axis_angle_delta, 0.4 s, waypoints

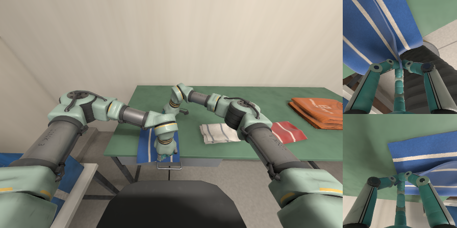R 630 32 856, 15 31 -94, -82 57 6, 0, tips 0 -8 143, 8 -2 143, -2 4 142. L 390 31 850, 6 3 -100, -1 -100 -4, 0, tips 0 11 144, 6 -3 143, -4 -5 141. Base. Head 0 42. Camera 111 0 1377, 74 0 -67, 0 -100 0

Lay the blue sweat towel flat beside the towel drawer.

right position: 0.3 -3.4 -1.4; gripper: 3.3; thumb: 0.0 2.3 -1.8; index: -3.3 -1.2 -2.9; middle: 2.6 -1.9 -2.8
left position: 0.1 -3.3 -1.3; rotation: -0.48 -0.88 -0.01 0.3; gripper: 2.8; thumb: 0.0 -2.5 -1.8; index: -3.0 1.7 -2.9; middle: 2.5 1.7 -2.5
base: 0.0 0.0 0.0
head: 0.3 0.0
